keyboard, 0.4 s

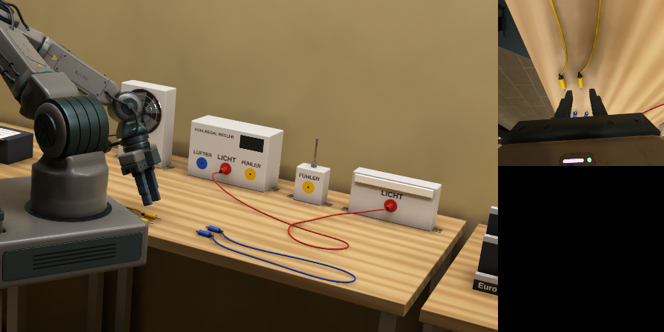R -173 632 1869, 35 93 -14, 36 1 93, 32. Base. Camera 684, 3 27 96, 100 -9 0

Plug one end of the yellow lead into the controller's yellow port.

> a4 f31 w3 e1
